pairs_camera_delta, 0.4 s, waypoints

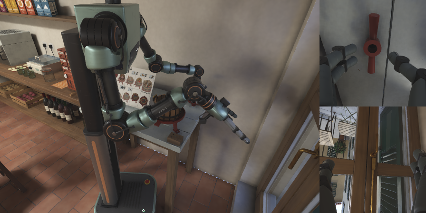R 294 77 648, 77 59 26, 5 -46 88, 126, tips 0 -75 146, 12 74 147, -12 74 147. L 273 -60 1368, -2 85 53, -53 44 -72, 52, tips 0 35 145, 12 -34 147, -12 -34 147. Base. Camera 730, 2 -85 -53

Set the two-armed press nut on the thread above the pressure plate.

R: position x=+0 y=+0 z=+0 rotation rx=-0.1 ry=+0.0 rz=+0.0 thumb thumb_x=+0 thumb_y=+0 thumb_z=+0 | L: position x=+2 y=+24 z=+16 rotation rx=+0.0 ry=+0.0 rz=+0.1 grip=-14 thumb thumb_x=+0 thumb_y=-8 thumb_z=+0 index index_x=+0 index_y=+8 index_z=+0 middle middle_x=+0 middle_y=+8 middle_z=+0
